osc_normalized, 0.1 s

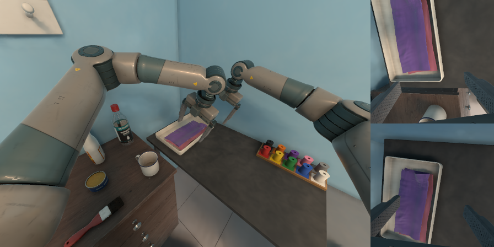R 754 -28 1019, 18 29 -94, -49 -80 -34, 128. L 593 84 1020, 18 30 -94, -49 -80 -35, 128. Base. Head 11 36. Camera 143 17 1380, 79 16 -59, 20 -98 0

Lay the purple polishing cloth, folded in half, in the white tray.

done
